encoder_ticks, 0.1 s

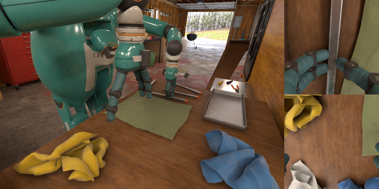R joints 68 60 -48 104 83 -101 -35, 453 -229 959, 0 0 -100, 0 100 0, 126, tips 0 -75 146, 12 74 147, -12 74 147. L joints 66 54 -71 109 -107 81 -14, 404 169 818, 0 -1 -100, 13 -99 1, 9, tips 0 14 145, 12 -11 147, -12 -12 146. Torso joints 484. Base. Camera 655 -511 1138, -47 78 -41, 85 53 3
2818,2726,1507,3234,2994,901,1655,126,0,-75,146,12,74,147,-12,74,147,2803,2665,1240,3292,825,2967,1891,9,0,14,145,12,-11,147,-12,-12,146,484,0,0,2048

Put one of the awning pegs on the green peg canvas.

2818,2726,1507,3234,2994,901,1655,126,0,-75,146,12,74,147,-12,74,147,2816,2670,1250,3299,842,2980,1892,0,0,1,139,12,-1,142,-12,-2,142,484,0,0,2048
